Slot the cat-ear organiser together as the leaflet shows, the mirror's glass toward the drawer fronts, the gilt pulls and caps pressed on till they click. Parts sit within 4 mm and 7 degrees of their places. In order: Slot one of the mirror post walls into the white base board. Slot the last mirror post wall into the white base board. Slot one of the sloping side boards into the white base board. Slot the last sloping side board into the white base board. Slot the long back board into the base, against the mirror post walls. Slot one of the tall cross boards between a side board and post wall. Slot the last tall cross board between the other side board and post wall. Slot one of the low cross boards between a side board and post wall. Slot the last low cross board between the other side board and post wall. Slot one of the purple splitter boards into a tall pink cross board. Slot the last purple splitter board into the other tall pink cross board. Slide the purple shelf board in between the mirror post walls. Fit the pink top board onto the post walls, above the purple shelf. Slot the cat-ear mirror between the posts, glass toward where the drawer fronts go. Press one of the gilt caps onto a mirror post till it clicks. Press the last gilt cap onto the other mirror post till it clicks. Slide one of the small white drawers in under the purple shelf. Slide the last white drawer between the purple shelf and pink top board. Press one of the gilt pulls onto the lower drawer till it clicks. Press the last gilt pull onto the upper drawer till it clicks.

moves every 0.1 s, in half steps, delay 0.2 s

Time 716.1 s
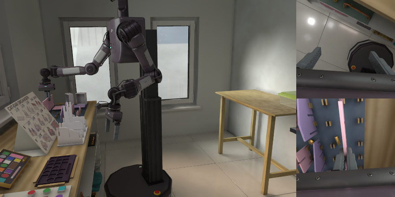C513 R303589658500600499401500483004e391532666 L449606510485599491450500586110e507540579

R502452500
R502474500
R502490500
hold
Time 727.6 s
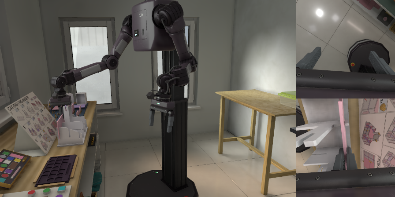C513 R369597559500600500402500483004e436517613 L510589484487599489436500577110e557522562

R502508502
R502508502
R502508502
R502508502
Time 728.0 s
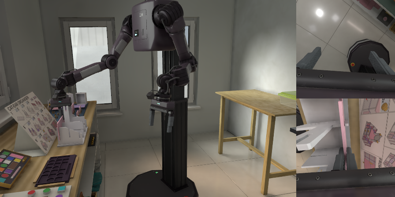C513 R368599559500600500402500483004e435517613 L510589484487599489436500577110e557522562

R502508502
R502508502
R502508502
R502508502
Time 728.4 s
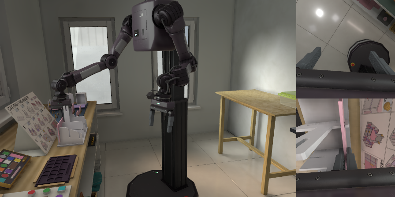C513 R368601559500600500402500483004e434516613 L510589484487599489436500577110e557522562

R502506502
R502506502
R502508502
R502508502
